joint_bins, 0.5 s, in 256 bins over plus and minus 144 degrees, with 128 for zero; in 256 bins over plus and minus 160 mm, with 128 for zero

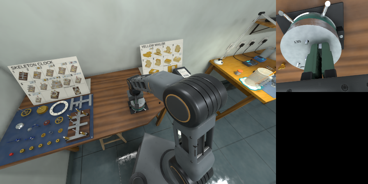R joints -47 21 110 0 49 13, 348 312 83, 0 1 -100, -56 83 0, 5. Torso joints 472. Base. Head 17 52. Camera 12 189 643, 59 18 -79, 29 -96 0

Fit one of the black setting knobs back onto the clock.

128 128 128 128 128 128 41 128 128 128 128 128 128
